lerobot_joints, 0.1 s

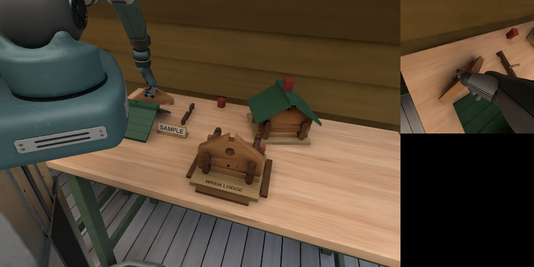R joints -70 79 57 45 87, 244 603 886, -58 17 -80, 76 -24 -60, 0, tips 73 74 85, 22 57 86, 5 58 90. Torso joints 834. Base. Camera 132 -428 1375, 30 76 -57, 93 -35 2
{"j1.pos": -69.9, "j2.pos": 78.8, "j3.pos": 56.5, "j4.pos": 44.9, "j5.pos": 87.0, "grip.pos": 0, "thumb_x.pos": 73.0, "thumb_y.pos": 74.2, "thumb_z.pos": 85.5, "index_x.pos": 22.4, "index_y.pos": 57.2, "index_z.pos": 85.5, "middle_x.pos": 4.9, "middle_y.pos": 58.2, "middle_z.pos": 90.1, "t1.pos": 834.2, "forward.pos": 0.0, "left.pos": 0.0, "turn_left.pos": 0.0}

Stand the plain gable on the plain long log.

{"j1.pos": -69.9, "j2.pos": 81.6, "j3.pos": 53.6, "j4.pos": 44.9, "j5.pos": 87.1, "grip.pos": 0, "thumb_x.pos": 72.8, "thumb_y.pos": 74.0, "thumb_z.pos": 85.4, "index_x.pos": 22.4, "index_y.pos": 57.2, "index_z.pos": 85.6, "middle_x.pos": 4.7, "middle_y.pos": 57.9, "middle_z.pos": 89.9, "t1.pos": 834.3, "forward.pos": 0.0, "left.pos": 0.0, "turn_left.pos": 0.0}
